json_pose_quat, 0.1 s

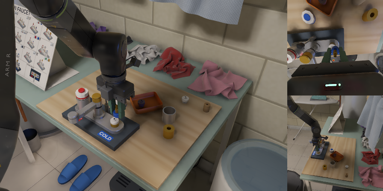R 493 154 110, 0 0 -100, 6 -100 0, 26. Base. Camera 119 -284 619, 59 52 -61, 66 -75 1
{"arm": {"position": [0.493, 0.154, 0.110], "rotation": [0.002, 1.000, 0.030, 0.001], "gripper": 0.026}, "base": [0.000, 0.000, 0.000]}

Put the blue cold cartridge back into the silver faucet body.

{"arm": {"position": [0.489, 0.166, 0.106], "rotation": [0.000, 1.000, 0.030, 0.000], "gripper": 0.018}}
